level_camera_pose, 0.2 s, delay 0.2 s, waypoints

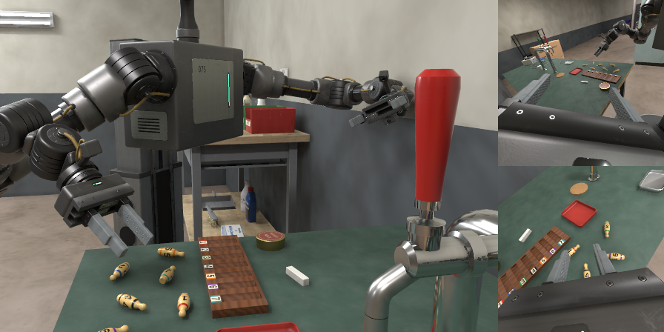R -181 244 623, 69 61 -39, -49 0 -87, 45. L 320 84 1101, -58 12 -81, -70 43 57, 110. Camera 364, 0 20 98, 100 0 0
R455561406569561461451500413045 L580521525442512419430543557110

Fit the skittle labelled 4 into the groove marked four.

R447575412566563460449500414045
